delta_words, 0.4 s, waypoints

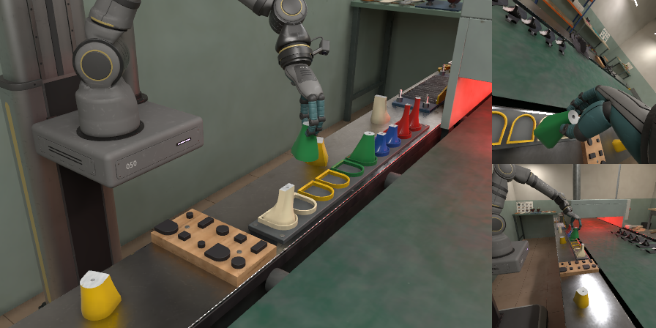R 117 354 883, -1 100 0, 26 0 -97, 22, tips 13 21 104, 20 56 105, 5 56 105. Base. Camera 1277, 0 44 90, 100 0 0

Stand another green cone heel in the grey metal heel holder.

R right 105 down 39 away 101 ccw 31 close 14t501516495i499493498m500491497 B500500500
